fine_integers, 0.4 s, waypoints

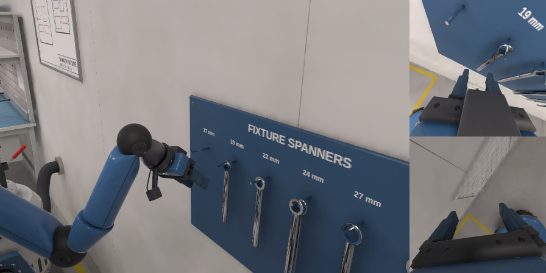R 521 -216 896, 39 0 -92, -65 -71 -27, 94. L 626 -43 1321, 74 1 -67, 23 -94 24, 41. Camera 154 -706 1732, 57 75 -33, 80 -60 0
52080,-21587,89586,-27237,11125,-5477,9400,62628,-4294,132130,27186,4674,12075,4083

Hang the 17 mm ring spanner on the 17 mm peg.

52086,-21566,89590,-27236,11123,-5477,9400,63812,-6598,134068,28757,88,12766,4083
